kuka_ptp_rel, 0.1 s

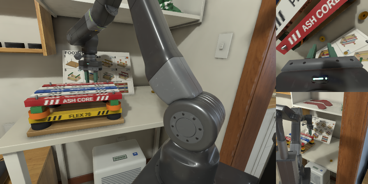R joints 5 40 69 0 71 -117, 619 -111 102, 0 0 -100, 92 38 0, 37. Torso joints 431. Base. Camera 12 324 286, 54 -79 -30, -82 -58 4

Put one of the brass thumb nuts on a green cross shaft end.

PTP_REL {A1 0.05, A2 0.23, A3 -0.05, A4 0.00, A5 -0.17, A6 -0.05}
